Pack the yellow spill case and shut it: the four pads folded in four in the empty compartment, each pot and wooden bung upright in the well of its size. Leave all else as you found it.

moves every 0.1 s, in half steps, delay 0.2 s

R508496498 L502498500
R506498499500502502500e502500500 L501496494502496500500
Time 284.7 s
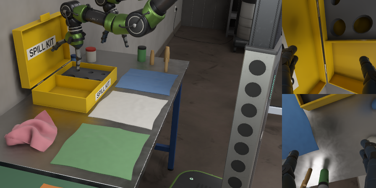C526 R470639698500600500411500546126t500425646i512574647m488574647e531552679 L418638627457588522578548459126t500575645i512426647m488426647e505582582

R502502500503508505500 L499494484504490501500
R496508501506514509500 L493490469509480502500
R491512504509520512500 L490486453511470504500
R487512505510524516500 L488482443513462503500
R489512504510528518500 L489480439515460503500
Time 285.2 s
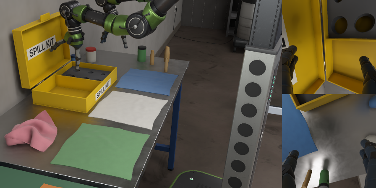C526 R468641698495600504415494553126t500425646i512574647m488574647e534557678 L416637622454586521582550472126t500575645i512426647m488426647e506584579

R492510502508528519500 L491480437517460503500
R494508501508530519500 L494478434517458503500
R496506501506530519500 L498478433517458503500
R498504500506530519500 L501476434517458503500
R502500500506530517500 L505476434517460503500
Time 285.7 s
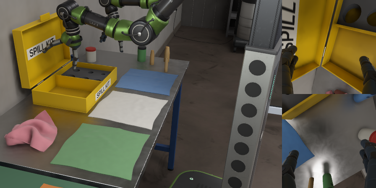C526 R465643699484598512430480569126t500425646i512574647m488574647e542570676 L414633608447583516585553503126t500575645i512426647m488426647e509589571

R507496496504530518500 L509476433516460501500
R511494494502530518500 L513476434518460500500
R514492491502532518500 L515474434518458500500
R516490490500532518500 L519472435518460500500
R520486488500532518500 L523472434518460498500
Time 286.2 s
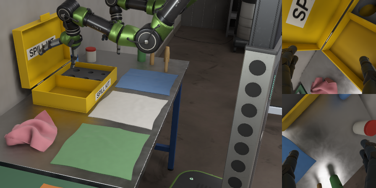C526 R466642698476595519450471582126t500425646i512574647m488574647e552581673 L415628594443581510579551534126t500575645i512426647m488426647e515594564

R526482486497530517500 L527472435520460498500
R531478483495530517500 L531472434520460498500
R535476481493532518500 L536470437520460498500
R540472477492532518500 L538468439522462496500
R546468474492532518500 L543468440522462496500
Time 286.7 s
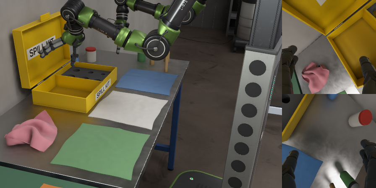C526 R470639696469592523471468590126t500425646i512574647m488574647e563591669 L420623582442581505567544559126t500575645i512426647m488426647e522598558

R549464471490530519500 L547468443522462496500
R554460466487530517500 L552466444522462496500
R558456465487530517500 L556464447523462493500
R564452462485530517500 L561462451523462493500
R569448457483530516500 L566460454525464493500
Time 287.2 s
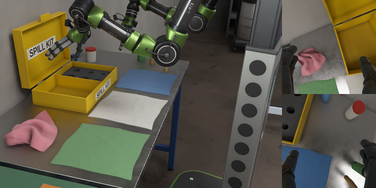C526 R481630689462590523499474597126t500425646i512574647m488574647e578599663 L431615569444583503547529584126t500575645i512426647m488426647e530602553

R574442452481528516500 L571460457525464493500
R578438451479528517500 L573460460525466493500
R579436449479526517500 L574460464525468493500
R581436448477524515500 L575460470523470493500
R574440452478520513500 L569464478521474492500
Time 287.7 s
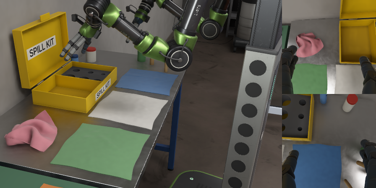C526 R496618679456588520521489597126t500425646i512574647m488574647e595605657 L445607560448585504525510596126t500575645i512426647m488426647e541604550

R561450459482516510500 L556470484517478494500
R541466473489510506500 L539480492511486496500
R523482485
hold
hold
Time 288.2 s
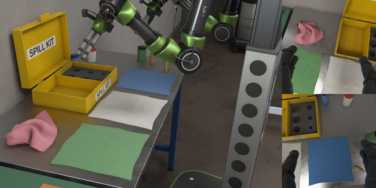C526 R506610672452587515530500595126t500425646i512574647m488574647e606606653 L454603558450586507514500599126t500575645i512426647m488426647e548606550

L502498500
hold
hold
hold
R504498499 L504496499
hold
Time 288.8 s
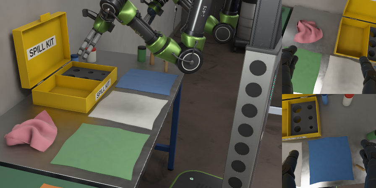C526 R506610672452587515530500595126t500425646i512574647m488574647e606606653 L454603558450587507513500599126t500575645i512426647m488426647e548606550

hold
L504498499
hold
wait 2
R511504504498504498500t500505500i500495500m500495500 L511506516501498496500t500495500i500505500m500505500
R519512510497506496500t500512500i500488500m500488500 L521516532500498490500t500488500i500512500m500512500
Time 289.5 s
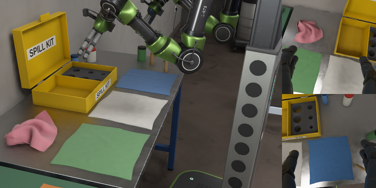C526 R506610671452587515530500595126t500425646i512574647m488574647e606606653 L455602557450587507514500599126t500575645i512426647m488426647e548606550

R530522516494510493500 L534530556498496482500t500488500i500512500m500512500
R539528521494514491500t500511499i500489499m500489499 L546538574497496476500t500489500i500511500m500511500
R544534524494516489500t500511499i500489499m500489499 L557544586496496472500t500489500i500511500m500511500
R548536523493518487500t500511500i500489500m500489500 L561544587496496472500t500489500i500511500m500511500
R548536523493518487500t500512500i500488500m500488500 L567546586496494472500t500489500i500511500m500511500
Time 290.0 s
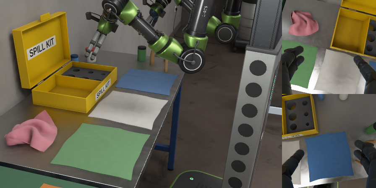C526 R512614675458589515537501593100t500441645i512558647m488558647e611607651 L461609569462592504511500599101t500560646i512442647m488442647e552606552

R547538521493518487500t500513500i500487500m500487500 L568544584496494472500t500489500i500511500m500511500
R547538521493518487500t500512500i500488500m500488500 L574544581494494473500t500489500i500511500m500511500
R547540519493518487500t500512500i500488500m500488500 L577542578493494475500t500489500i500511500m500511500
R547542519491520488500t500512500i500488500m500488500 L581542575493494477500t500489500i500512500m500512500
R548542517491520488500t500512500i500488500m500488500 L584542572494494479500t500489500i500512500m500512500
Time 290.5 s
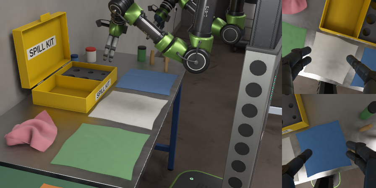C526 R522622679468594515549502587065t500458645i512540647m488540647e617607648 L476618586480598498507503600068t500543646i512458647m488458647e558607553

R550542514491520488500t500501500i500499500m500499500 L588542570492494479500t500488500i500512500m500512500
R550542514491520488500t500508498i500494499m500494499 L591540565490492482500t500496499i500503499m500503499
R551544512491520488500t500503500i500497500m500497500 L592540561490492484500t500487497i500509498m500509498
R551546510491520488500t500505500i500495500m500495500 L594540558491492486500t500496499i500503499m500503499
R553546507491520488500t500500501i500499500m500499500 L597540555491494488500t500488497i500509498m500509498
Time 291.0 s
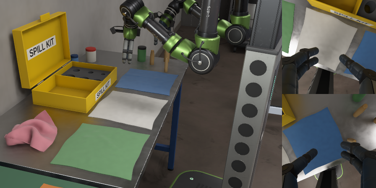C526 R532632682479597513561503579043t500470645i512530646m488530646e622606644 L494627600495599491502509600042t500530645i512471646m488471646e565607550

R552546506491520488500t500510498i500492499m500492499 L598542551492494489500t500502501i500500501m500500501
R554548505491520486500t500502500i500498500m500498500 L600542549494494491500t500495500i500504500m500504500
R554550503491520486500t500508498i500494499m500494499 L600544547494494493500t500505502i500497501m500497501
R555552499489520488500t500497501i500501501m500501501 L601546544497494495500
R553554497489520488500 L599550543
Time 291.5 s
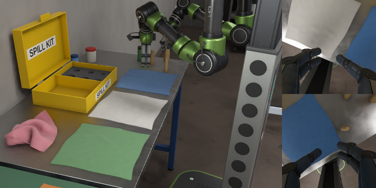C526 R543642684490599508572502570032t500476645i512525646m488525646e627605639 L515636611502599484499516599029t500523645i512476646m488476646e570606543

R550556494490520490500 L597554543504496499500
R543558493492518489500 L593558546509496502500t500501500
R533562493492516491500 L582562550515496503500
R523564493494512493500 L569570555521496504500
R511566496 L544580554524496505500
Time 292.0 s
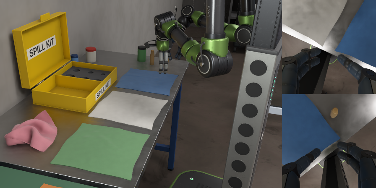C526 R552654683498600501581501559035t500473645i512525647m488525647e630603633 L534647621503599486495514599036t500527645i512474646m488474646e570605534

R505564497 L524590546522496506500
R502552500 L508584529517496505500
R500538500 L501572514
R500520500 L499546504
hold
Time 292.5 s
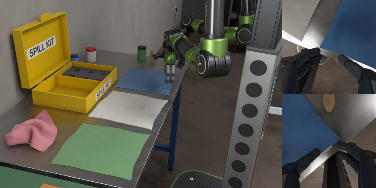C526 R554666682500600500582500557035t500473645i512526647m488525647e630603633 L540664629500600499493501600036t500527645i512474646m488474646e568604531

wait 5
L500500500
R500500498
hold
L500500500
hold
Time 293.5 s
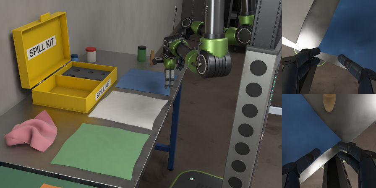C526 R554667682500600500582500557035t500473645i512526647m488525647e630603633 L539667630500600500492500600036t500527645i512474646m488474646e568604531

hold
R498504500 L500504500
R496510501 L498510500
R494518499 L498518500
R494524499 L496524501
R494528499 L496528503
R492528500 L495528503
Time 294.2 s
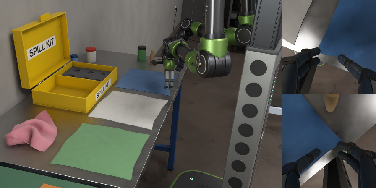C526 R553670682500600500582500557035t500473645i512526647m488525647e630603634 L539671630500600500492500600036t500527645i512474646m488474646e568604532

R494526499 L496524503
R494520499 L496518501
R498512498 L500512500
hold
hold
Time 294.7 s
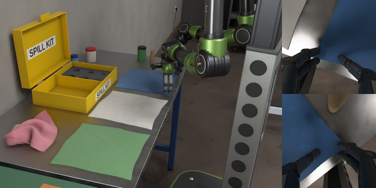C526 R551675683500600500582500557035t500473645i512526647m488525647e629604635 L538675631500600500492500600036t500527645i512474646m488474646e568604533

hold
R502504498 L500502500
R502506500 L500506500
R500506500
L502504498
hold
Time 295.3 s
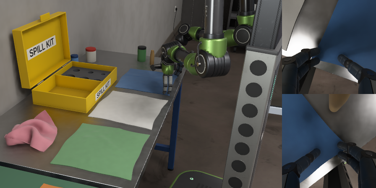C526 R551676682500600500582500557035t500473645i512525647m488525647e629604635 L538676631500600500492500600036t500527645i512474646m488474646e568604533

hold
Ri500501500
hold
R502502498 L500502500
R502504498 L500504500
R502506500 L502506500
hold
Ri500501500m500501500 Li500500501m500500501
hold
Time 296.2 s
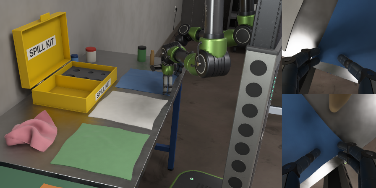C526 R551676682500600500582500557035t500473645i512526646m488526647e628604636 L538676631500600500492500600036t500527645i512474647m488474646e568604533

hold
R500504498t500504500i500496500m500495500 L500504502t500496500i500505500m500505500
R497504496 L501504504
R495504495t500504500 L499504506t500496500i500505500m500505500
R495504495t500504500i500496500m500495500 L499504506t500496500i500505500m500505500
R495502495t500504500i500496500m500495500 L499504506t500496500i500504500m500504500
R495502495t500504500i500496500 L501504506t500496500i500504500m500504500
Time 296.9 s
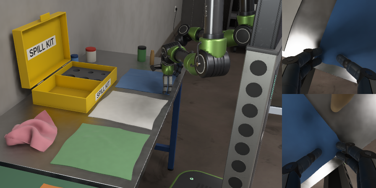C526 R550676682500600500582500557025t500478645i512521646m488520646e629604636 L538676632500600500493500600025t500522645i512480646m488480646e568605534

R493502495t500504500i500496500m500496500 L501502506t500496500i500504500m500504500
R493502495t500504500i500496500m500496500 L500502508t500496500i500504500m500504500
R495502495m500496500 L500502508t500496500i500504500m500504500
R495502495t500503501i500496501m500496501 L500502508t500496500i500504500m500504500
R495502495t500503501m500496501 L500502508t500497501i500504501m500504501
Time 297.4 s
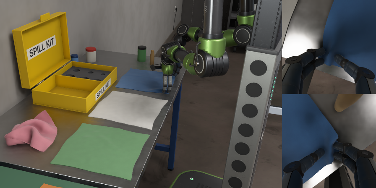C526 R549676681500600500582500557014t500484645i512516646m488514646e629604637 L538676633500600500493500600014t500516645i512485646m488485646e567605536

R493502495t500503500i500496500m500496500 L499502506t500497501i500504501m500504501
R495502495t500504500i500495500m500494500 Lt500496500i500504500m500504500
Rt500504500i500495500m500494500 Lt500495500i500506500m500506500
Ri500495500 Lt500495500i500506500m500506500
Rt500504500i500495500m500495500 Li500505500
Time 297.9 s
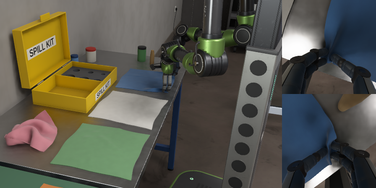C526 R548676680500600500582500557003t500489645i512511647m488508647e629604637 L538676635500600500493500600004t500512645i512490647m488490647e566605537

Rt500505500i500495500m500494500 Lt500495500i500506500m500506500
Rt500501500i500494500m500493499 Lt500499499i500507499m500506499
Ri500493499m500498499 Lt500499499i500507499m500507499
Ri500492499 Lt500488495i500509496m500509496
Rt500508497i500494497m500493497 Lt500478490i500515492m500515492
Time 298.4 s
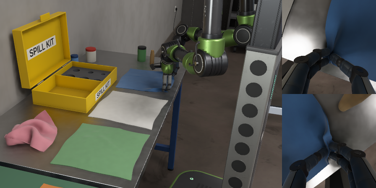C526 R548676680500600500582500557001t500488647i512507648m488505648e629604637 L538676635500600500493500600000t500512646i512495648m488495648e566605537

Rt500517493i500489494m500485494 Lt500471484i500520488m500520488
Rt500525486i500482489m500478489
Rt500527485i500480489m500477488
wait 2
R500498500 L500498498
R500488502 L495490497
R497474505 L491476496
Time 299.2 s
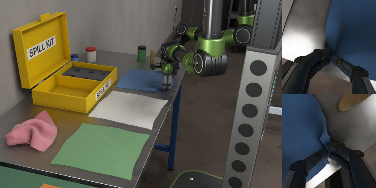C526 R548676680500600500582500557000t500489646i512505647m488505648e629604637 L538676635500600500493500600000t500510646i512495647m488496647e566605537

R495460505 L485462497
R489452506 L479452498
R485450507 L475450499
R481450508 L471450500
R476452511 L470450502
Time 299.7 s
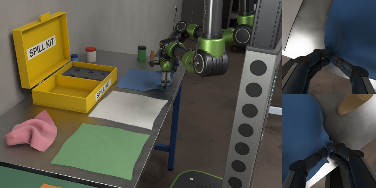C526 R546670681500600500583500557000t500490646i512505647m488505648e628604638 L535670634500600500492500600000t500510646i512495647m488496647e567605537

R470454512 L466454505
R464456514 L463456508
R462460514 L459460509
R458464515 L457466509
R456470515 L455470507
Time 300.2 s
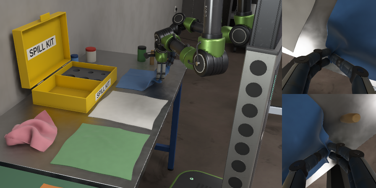C526 R540660684500600500582500557000t500489646i512505647m488505648e623606642 L528660635500600500492500600000t500510646i512495647m488496647e567606541

R454474516 L451474508
R454478516 L449478509
R454482516 L447482511
R458486515 L453486510
R466490511 L460490506
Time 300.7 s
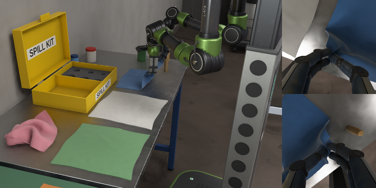C526 R530654687500600500582500557000t500489646i512505647m488505647e615607648 L517654638500600500492500600000t500510646i512496647m488496647e564607548

R477494509 L472494504
hold
hold
hold
hold
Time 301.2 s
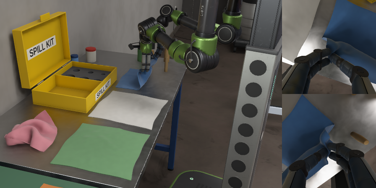C526 R525653689500600500582500557000t500489646i512505647m488505647e611607651 L511653639500600500493500600000t500510646i512496647m488496647e562607552

hold
hold
R493502504 L494502499
R485502505 L484502501
R471504508 L471506506
R462508512 L459508509
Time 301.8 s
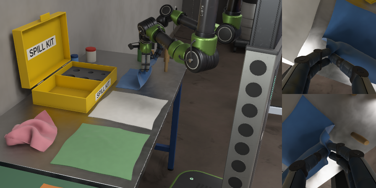C526 R524653689500600500582500557000t500489646i512505647m488505647e610607652 L510653640500600500493500600000t500510646i512496647m488496647e561607552

R456512513 L453512510
R452514514 L451514510
R454518514 L453518510
R456520515 L455522509
R458524515 L457526509
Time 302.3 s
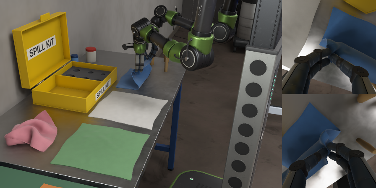C526 R514655692500600500582500557000t500489646i512505647m488505647e602606656 L500655642500600500493500600000t500510646i512496647m488496647e556606558

R460530514 L458530507
R462534514 L460534504
R464536514 L462536506
R468538513 L464538505
R468538513 L466540503
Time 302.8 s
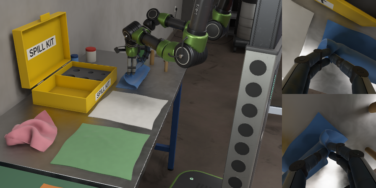C526 R506661694500600500582500557000t500489646i512505647m488505647e595605661 L492661644500600500493500600000t500510646i512496647m488496647e551606563

R472542512 L468542503
R474540514 L472542502
R480538510 L477538499
R486530509 L483530497
R493518506 L489520496
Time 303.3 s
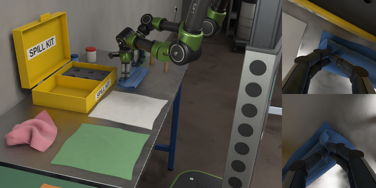C526 R499670697500600500582500557000t500489646i512505647m488505647e588603664 L485670646500600500493500600000t500510646i512496647m488496647e547604567

hold
R501502504
hold
hold
hold
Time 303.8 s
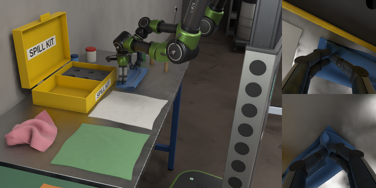C526 R498672697500600500582500557000t500489646i512505647m488504647e587602665 L483672646500600500493500600000t500510646i512496647m488496647e546604568

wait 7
R511488502 L509490494
R516476501 L516478490
R528460496 L526460488
R536446495 L536448486
R543438491 L541440483
R547436490 L545438480
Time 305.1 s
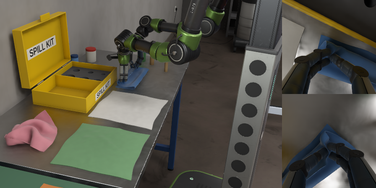C526 R500668696500600500582501557000t500489646i512505646m488504647e590603663 L486668646500600500493500600000t500510646i512496647m488496647e548605566

R551438489 L547438480
R551440489 L549440480
R552442487 L551442479
R554444485 L552444477
R556444484 L554446476
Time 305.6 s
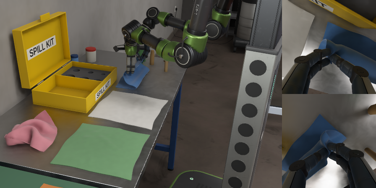C526 R510654693499600500582501557000t500489646i512505646m488504647e599605659 L496654643500600501493499600000t500510646i512496647m488496647e554606560

R556444484 L554446475
R556442482 L554444475
R554442483 L552442475
R551442481 L550442473
R549440482 L548442474
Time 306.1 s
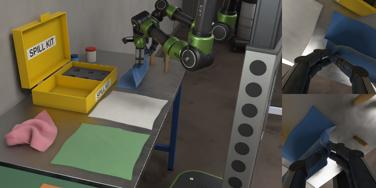C526 R520644690499600500582501557000t500489646i512505646m488504647e606606654 L505644639499600501493499600000t500510646i512496647m488496647e560607554

R549438482 L548440474
R549438482 L546440474
R549438482 L546438474
R549438482 L546440474
R549440482 L548440474
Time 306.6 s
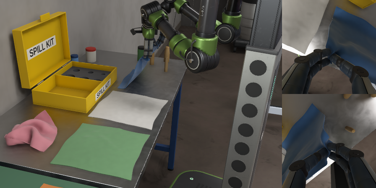C526 R529631685499600500582501557000t500489646i512505646m488504647e612607651 L515631635499600501493499600000t500510646i512496647m488496647e563607550

R549440482 L550442473
R551440481 L550442473
R551444481 L550444475
R546452484 L545452478
R536462488 L535462482
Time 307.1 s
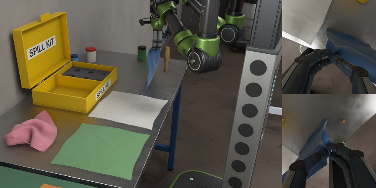C526 R539619681499600500582501557000t500489646i512504646m488504647e615607648 L524619630499600501493499600000t500510646i512496647m488496647e564607548

R523476495 L522476487
R514488499
hold
hold
hold
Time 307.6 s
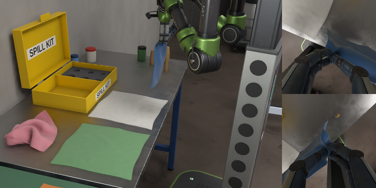C526 R544613679499600500582501557000t500489646i512504646m488504647e616607648 L530613628500600500493500600000t500510646i512496647m488496647e564607548

hold
hold
hold
hold
hold
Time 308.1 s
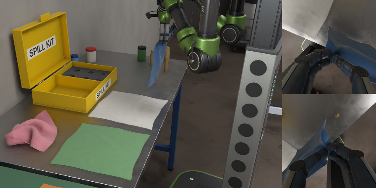C526 R544613679500600500582500557000t500489646i512504646m488504647e616607648 L530613628500600500493500600000t500510646i512496647m488496647e564607548

hold
hold
hold
hold
hold
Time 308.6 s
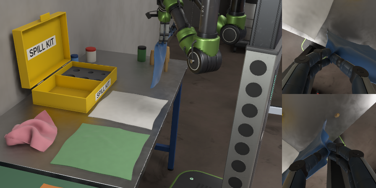C526 R544613679500600500582500557000t500489646i512504646m488504647e616607648 L530613628500600500493500600000t500510646i512496647m488496647e564607548

hold
hold
hold
hold
hold
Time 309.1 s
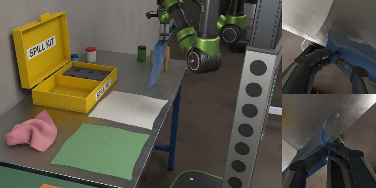C526 R544613679500600500582500557000t500489646i512504646m488504647e616607648 L530613628500600500493500600000t500510646i512496647m488496647e564607548

hold
hold
R502502502 L503502493
R500508502 L501510494
R498518502 L497520496
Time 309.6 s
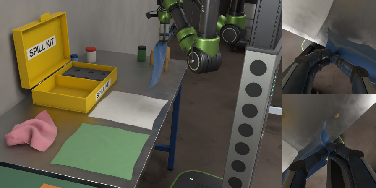C526 R544613679500600500582500557000t500489646i512504646m488504647e616607648 L530613628500600500493500600000t500510646i512496647m488496647e564607548

R493530506 L489532498
R485540507 L482540500
R473540510 L472540504
R466536511 L464538505
R458530515 L457532507
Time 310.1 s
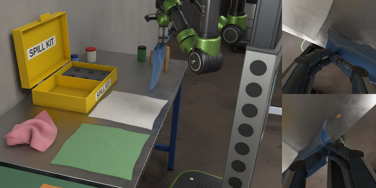C526 R542618680500600500582500557000t500489646i512504646m488504647e617607647 L528618629500600500493500600000t500510646i512496647m488496647e565606546

R454526516 L453528508
R452526516 L451526508
R454526516 L453526508
R456528515 L455528507
R460532514 L457532507
